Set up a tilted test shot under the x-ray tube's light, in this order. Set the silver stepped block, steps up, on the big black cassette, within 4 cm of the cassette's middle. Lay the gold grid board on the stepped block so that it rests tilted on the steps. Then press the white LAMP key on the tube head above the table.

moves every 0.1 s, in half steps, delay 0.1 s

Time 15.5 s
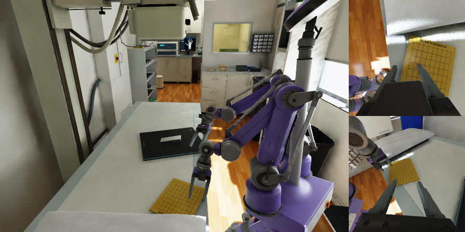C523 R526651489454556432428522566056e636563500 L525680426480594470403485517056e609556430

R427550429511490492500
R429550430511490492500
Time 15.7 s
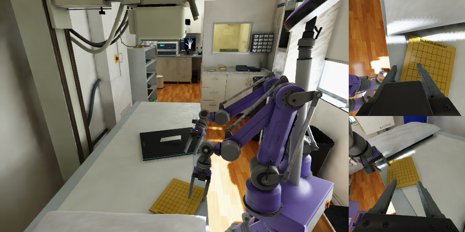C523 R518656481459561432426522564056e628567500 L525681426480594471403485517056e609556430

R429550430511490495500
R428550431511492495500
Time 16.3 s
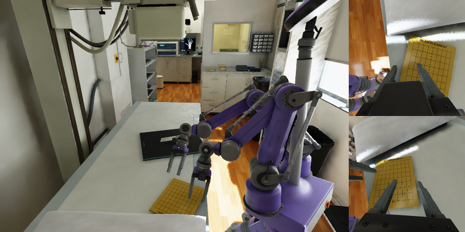C523 R494674457471572437420518557056e602585492 L525680426480593470403485517056e609556430

R457528459506496501500
R473518475503498501500
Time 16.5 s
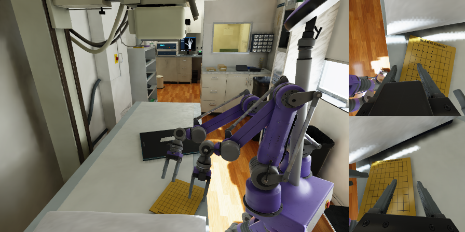C523 R489677453472574438419517556056e599588491 L525681426480594470403485517056e609556430

R488508489
R495502496
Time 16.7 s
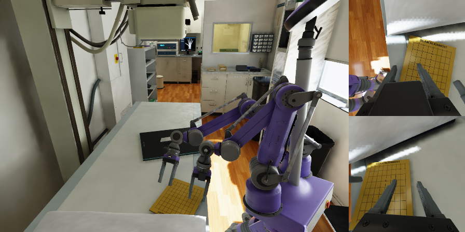C523 R486679449473574439418516556056e596591489 L525681426480594470403485517056e609556430

hold
hold
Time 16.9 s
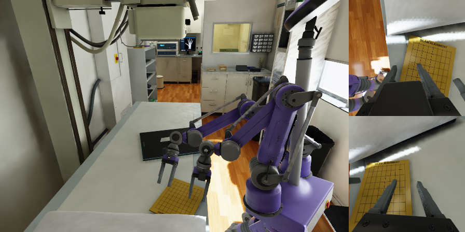C523 R485679449473574439418516555056e596592489 L525680426480594470403485517056e609556430

R502514496 L497514495
R503532491 L493532493
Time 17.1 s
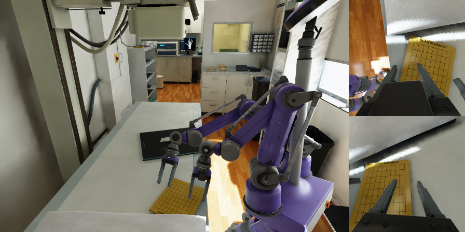C523 R485680449473574439418516556056e596592489 L525681425480593470403485517056e607556430

R503546486 L490546492
R504550485 L488548494
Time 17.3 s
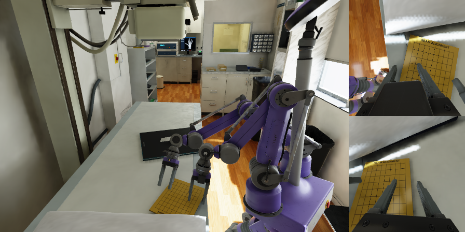C523 R486684448473574439418516556056e595593488 L524685425480593470403485517056e603556432

R510540486 L487538499
R515522490 L486522505
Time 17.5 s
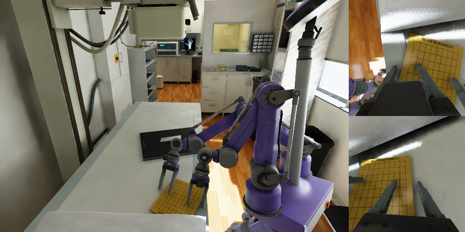C523 R486689446473574439418516556056e594595488 L523690424480593470403485517056e593556434

R518508490 L484508509
R520502491502500499500 L482504510
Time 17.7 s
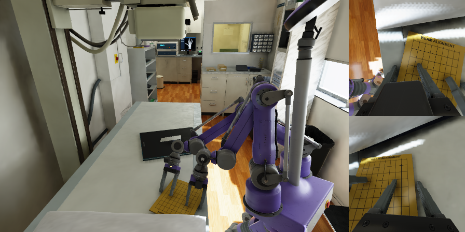C523 R488691445473574439418516556056e593596487 L521691425481594470403485517056e588557436

R518502490502500499500 L481504508
R516500489 L480504509499502503500
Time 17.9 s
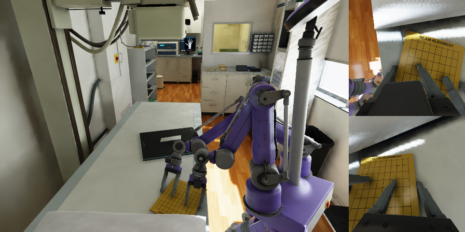C523 R489691445472575440419515556058e594594487 L521691425482594470402487517058e586557436

R516498489 L480500509
R516492489 L480494509
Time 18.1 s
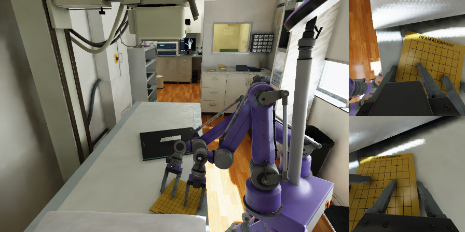C523 R489691445470575441419513557060e595593487 L520692425483593468402488518059e585557436

R515480487497496495506 L481482508
R517468486 L484470509505500507507
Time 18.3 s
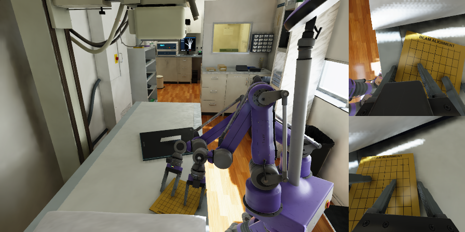C523 R489690445470575441419512558060e595593487 L520691425483593468402489518059e585557436

R517460486 L485460510
R517456486 L485456510
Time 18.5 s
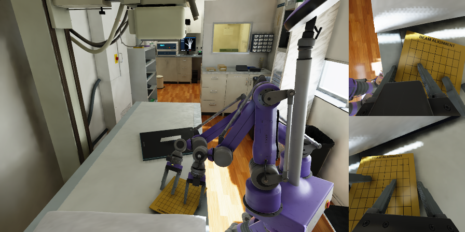C523 R489687445470575441419512557059e596591487 L520688425483593468402489518059e589556435

R516462484 L484462509
R516472484 L484474509504498509500
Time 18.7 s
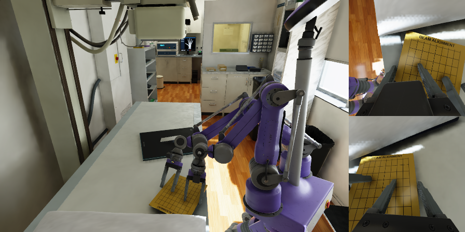C523 R489682445470575441419512557059e598589487 L520683425483593469402489518060e596556433

L482486510
R515494487 L482492510
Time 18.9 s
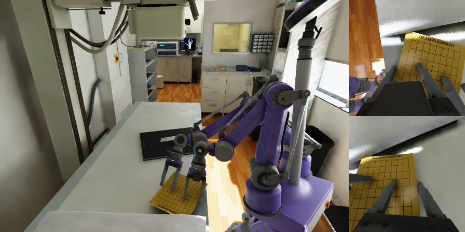C523 R489680445469575441419512557059e599588487 L520681425483593469402488518060e600556432

hold
hold
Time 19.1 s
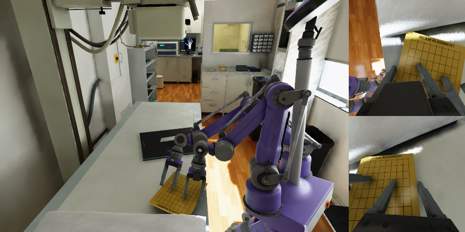C523 R489680445469575441419512557059e599588487 L520681425483593468402488518060e601556432

R517494496497498492500 L484492519505502507500
R517488510497502492500 L482486530505506507500
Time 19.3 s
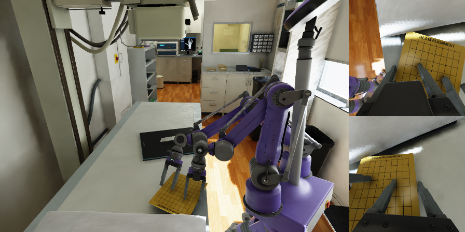C523 R489680446469575441419512558059e599587487 L520681426483593469402488518060e601556432

R518480529497506495500 L480480545505510507500
R517472549497508495500 L476474560503512508500
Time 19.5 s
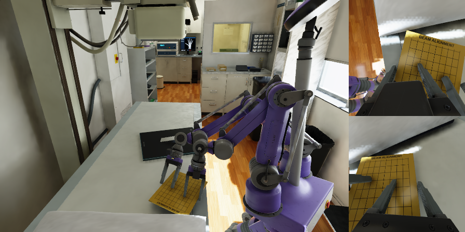C523 R489679448468575442421512560059e600587488 L519679428482593469403488521060e602556432

R517470566495512493500 L475472576505516507500
R516474579495516493500 L472474585505520507500
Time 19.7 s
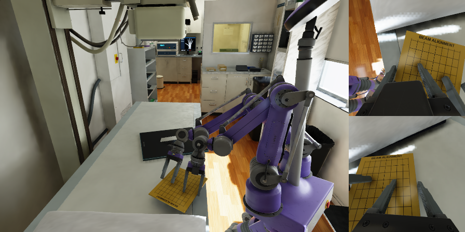C523 R489675458464575444425512565059e603583492 L518676436480593470404488527060e604556429

R518482585494518495500 L472480593505522507500
R517488588494518495500 L472486597506522505500
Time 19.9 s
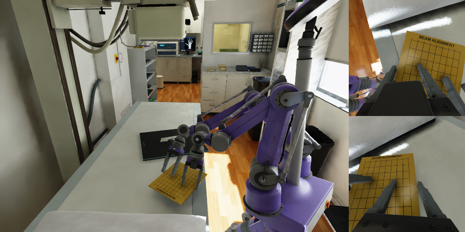C523 R489673466461575446429512569059e605582493 L517675442478593471406488533060e604556429

R517494588495520493500 L472492600506522505500
R517496588497520495500 L472494600506522505500
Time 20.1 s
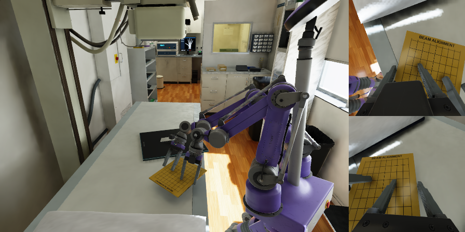C523 R490673477457575449435513575059e607581496 L516674451476593473409489540060e601556428

R517496588495518496500 L471494603506524505500
R517496588494518495500 L473494604508524504500
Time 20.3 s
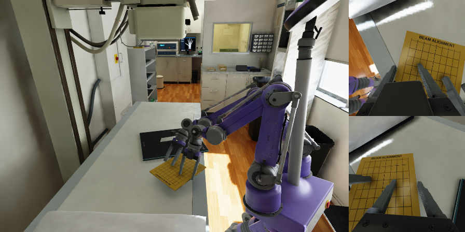C523 R491673488452575454441512580059e609579499 L514674460474593475413489547060e598556430

R517496588494520492500 L474494606508522502500
R514496587494520492500 L472494607508522502500
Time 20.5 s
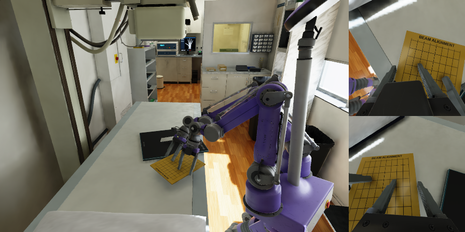C523 R491672499449575457448513584059e611579502 L512673469472593477417489555060e594556432

R514496587494520492500 L473494609507524500500
R516498586494520492500 L473494609507524500500
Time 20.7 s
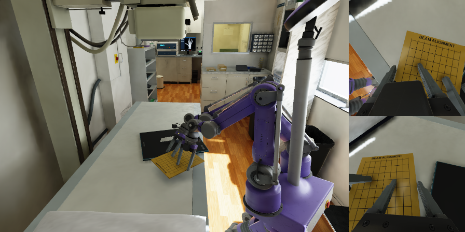C523 R492672510447576462456513589059e612579505 L510673478472594480422490561060e590556435

R516498586494520492500 L474494610508524497500
R513498586493520490500 L476494612508524497500
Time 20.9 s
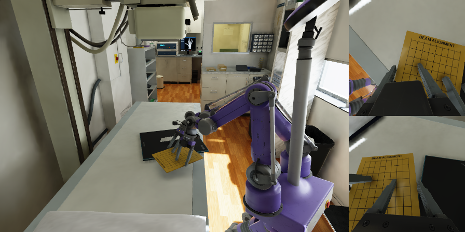C523 R493672521445577467464514592059e613579508 L508673488472594482427491568060e586557439

R512496587493520490500 L475494615509524496500
R513496586495520489500 L475496615509522496500
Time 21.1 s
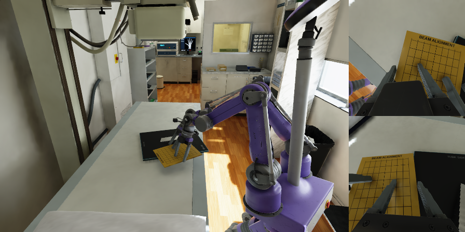C523 R494672535444578472474515595059e613581512 L506672501474595485435494576060e580560446

R512496584496522491500 L476496616509522496500
R511496585494522492500 L479496617509524496500
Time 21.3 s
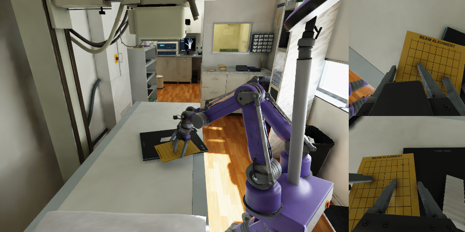C523 R495672547445580478483515597059e613582515 L504672511475596488441495581060e577562451

R509496584494522492500 L478496620511524495500
R511494585494522492500 L480496621511524495500
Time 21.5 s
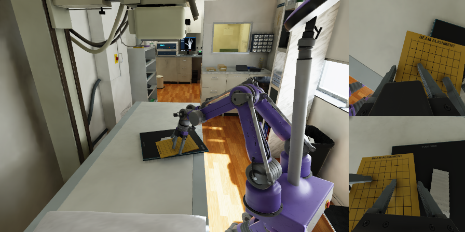C523 R496672555445581482490515598059e613583516 L502672518476597490446495584059e575563453

R509494584497522492500 L481496620511524495500
R508494582497520492500 L482496622513524494500
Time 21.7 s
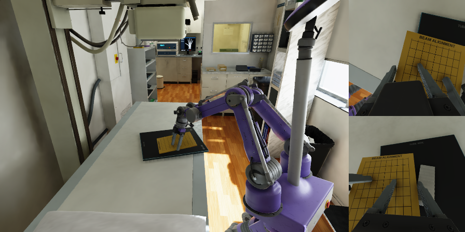C523 R497671566445583487499514599059e613585519 L500672529478597493454496589059e571566459

R507494580495520493500 L484498621511522492500
R506496579495522493500 L485500618510522493500
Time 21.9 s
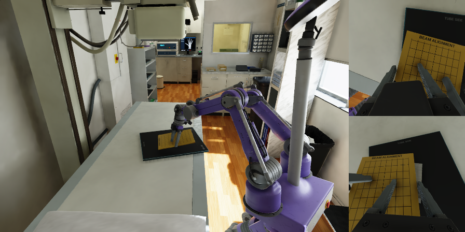C523 R498671577447584493507513599059e612588522 L498672540480598496462496592060e568570464

R505504567495520493500 L488508608511520495500
R502514552497516495500 L492516593511516495500
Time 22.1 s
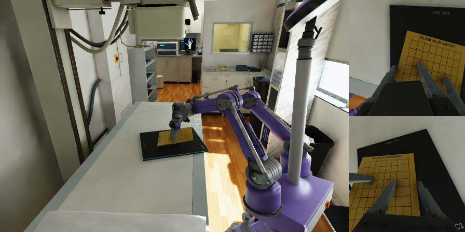C523 R499671587448586498516512598059e612591526 L496672550482598498469496595059e565575470

R499524527496510498500 L496526568511510495500
R496532508494504499500 L501534548510506498500
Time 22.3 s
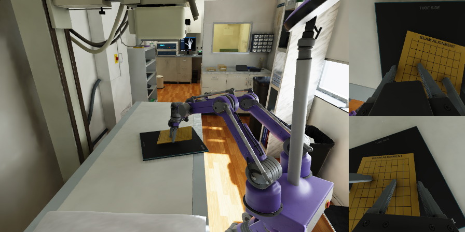C523 R500673594450587502522510597059e610595528 L495675557484599500475496597059e562581475

R495534493 L503534532
R496530483 L506526523
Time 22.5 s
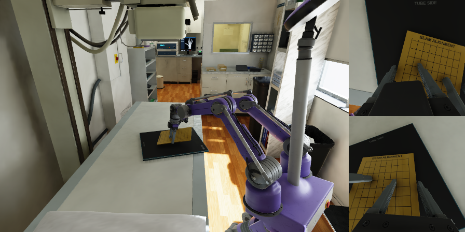C523 R500677596450587503523510597059e610598530 L494679560484599502477495597059e560584478

R495518479 L507516517
R492510479 L506508515
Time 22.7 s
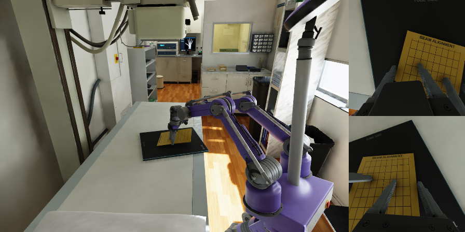C523 R500680597450587503523510597059e609599531 L494682560484599502477494597059e560585479

R493504483 L505502511
R495504489 L505502507
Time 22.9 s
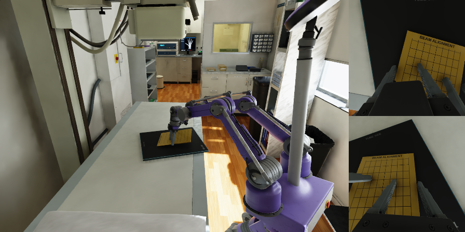C523 R500680597450587503523510597059e609600531 L494682560484599502477494597058e559585479

R496502498493500500500 L503502498
R497498507 L502500489
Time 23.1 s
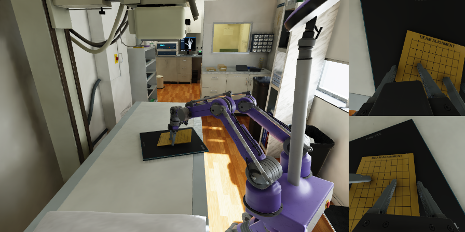C523 R500681597450587502523511597056e608601531 L494682560485599504476493597057e560584478

R500496514497500499510 L500496483
R502494520 L498492480
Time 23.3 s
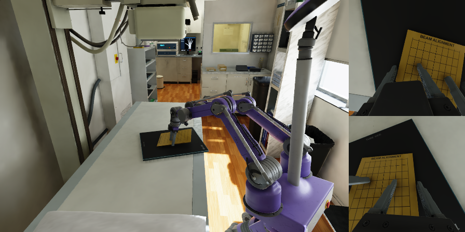C523 R500681598450587501523513596056e608602532 L495683559485599505476491597056e560584477

R502496513 L498494487
R501498504500500500490
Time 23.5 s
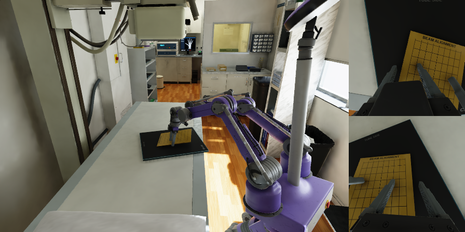C523 R500680600450587501523513596066e608603533 L494682557485599505476491597056e560582476

hold
hold
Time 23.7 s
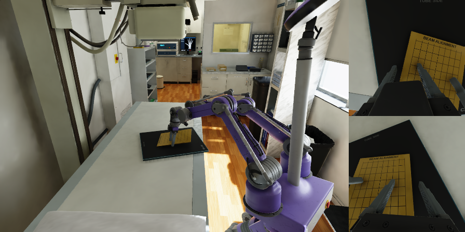C523 R500680600451587501523513596066e608604533 L494682556485599505476491597056e560582476

hold
hold
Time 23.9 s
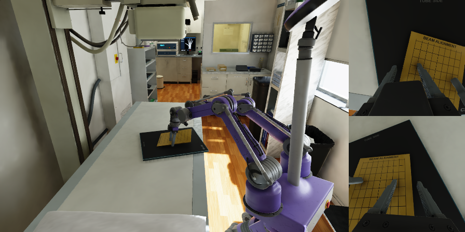C523 R500680600450587501523513596056e608604533 L494682556485599505476492597056e560582476

hold
R505488504 L503488498
R511472505 L508476494
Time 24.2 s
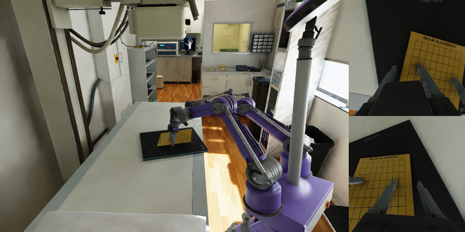C523 R500680600450587501523513596056e608604533 L494681556485599505476492597056e560582476

R519448506499498503500 L516458484
R526428506497496507500 L519444472500500500524
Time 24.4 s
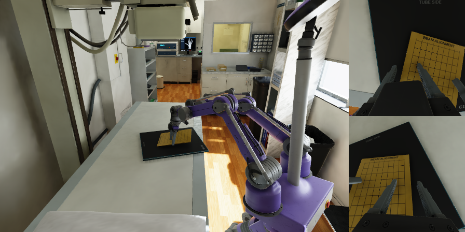C523 R501676600450587500523513596056e609602533 L495678555485599505476492597056e561580475

R530408501496492512500 L520432455
R527396493494490519500 L517430440
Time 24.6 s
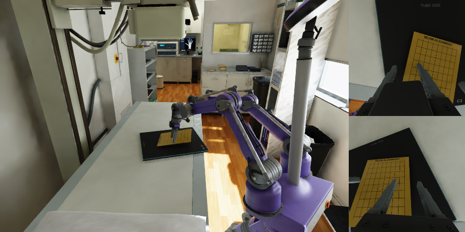C523 R505665601446584498520515597056e614595532 L498670550485599505476492597063e565574468

R527390486494486526500 L513438430
R523386481494484533500 L508450431
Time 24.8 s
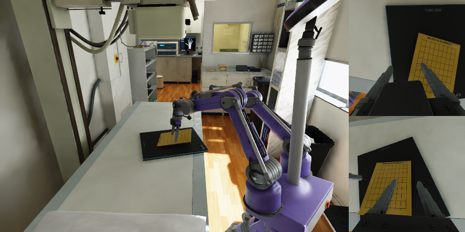C523 R507656600441581494516518597056e616592531 L499664545485599505476491597080e567571465

R523384481495484535500 L505466448
R523384481496486537500 L502480467
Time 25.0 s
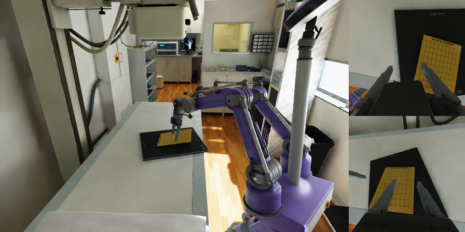C523 R510644598432573489507521597056e621586530 L500659538485599505476491597080e571567459

R523384481496488537500 L500490486
R525384483497490538460
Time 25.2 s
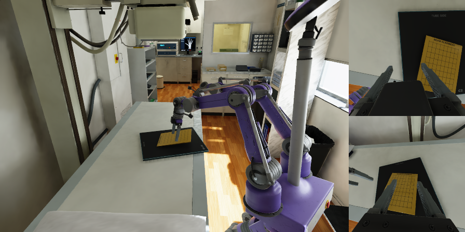C523 R513631596424563485500523597056e626581527 L500658535485599505476491597080e572565456

R525382483500492539460
R526382485500494539460
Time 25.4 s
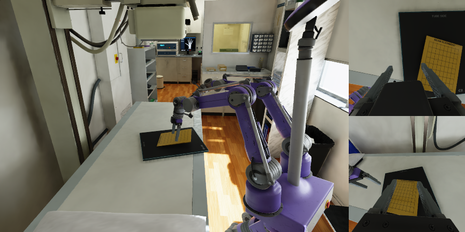C523 R516616594415549482492522597044e633574523 L500657535485599505476492597080e573565456

R526382485503498539460
R526382485503500539471
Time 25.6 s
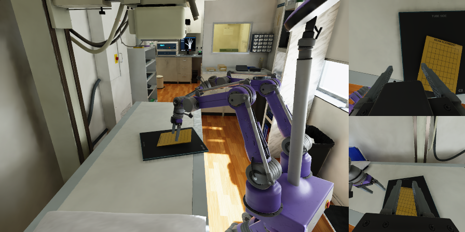C523 R518606593410540481488521597022e635572522 L500657535485599505476492597080e573565456

R527382483505502538500
R526382485505504538500
